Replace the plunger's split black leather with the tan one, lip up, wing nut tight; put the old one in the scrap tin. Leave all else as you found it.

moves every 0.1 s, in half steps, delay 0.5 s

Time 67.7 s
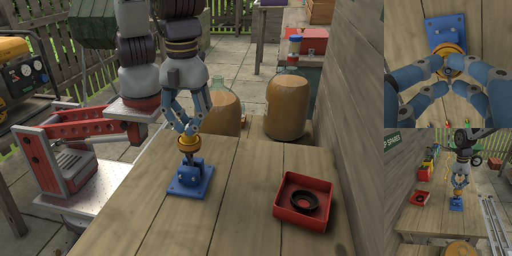C531 R495575372500600500591500458003t518488644i518507645m482512646r482494644e465466450

R499434502t500488500i500512501m500512500r500487501
R500428500t500488500i500512500m500513500r500488500
R500432500t500489500i500512500m500512500r500488500
R500438500t500488500i500512500m500512500r500488500
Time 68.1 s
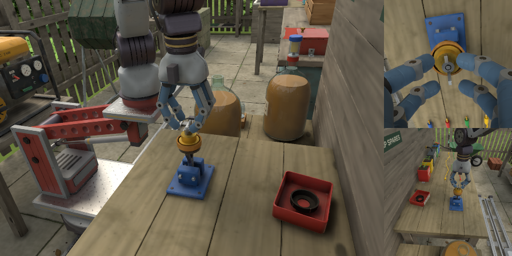C531 R495572372500600500591500459029t518475646i518521645m482523646r482478646e465465451

R500450500t500489500i500512500m500512500r500488500
R500466500t500489500i500512500m500512500r500488500
R500480500t500489500i500512500m500512500r500488500
Rt500489500i500512500m500512500r500488500
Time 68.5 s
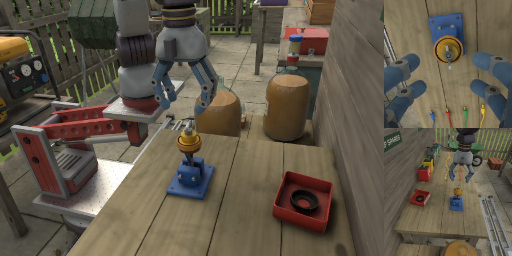C531 R495560372500600500591499459062t518459646i518537646m482537646r482463647e463463455

R500498500t500491501i500512500m500512500r500488500
Rt500488500i500511500m500512500r500488500
Rt500494501i500511500m500511500r500489500
Rt500494499
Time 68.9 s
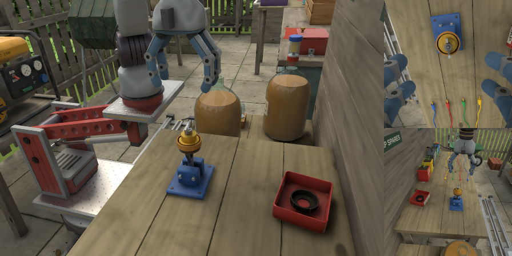C531 R495549372500600500591500459091t518445647i518552647m482552647r482448647e462462458

Rt500498500
Rr500499500
hold
hold
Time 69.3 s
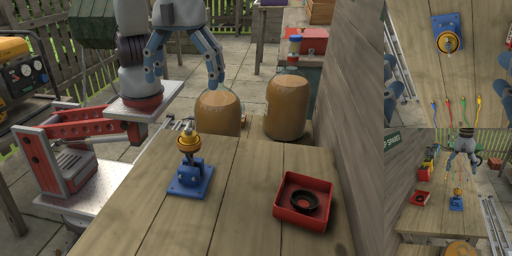C531 R495548372500600500591500459115t518433647i518565647m482565647r482435647e462462458

hold
hold
hold
hold
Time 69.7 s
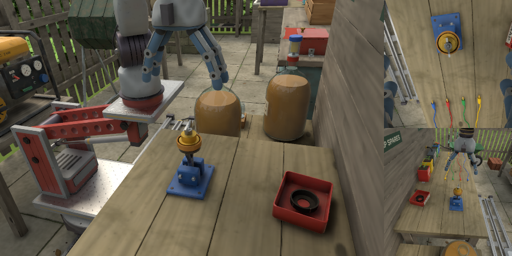C531 R495548372500600500591500459126t518426647i518574647m482574647r482426647e462462458

hold
hold
hold
hold
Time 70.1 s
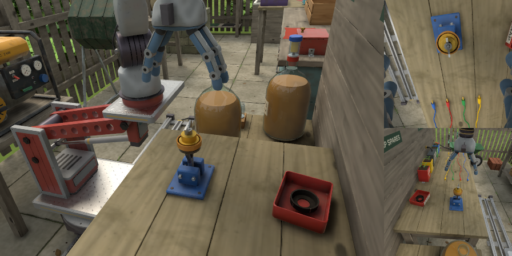C531 R495548372500600500591500459126t518425647i518574647m482574647r482426647e462462458

hold
hold
hold
hold
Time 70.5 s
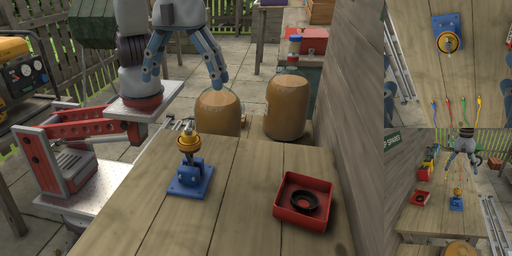C531 R495548372500600500591500459126t518425647i518574647m482574647r482426647e462462458

done
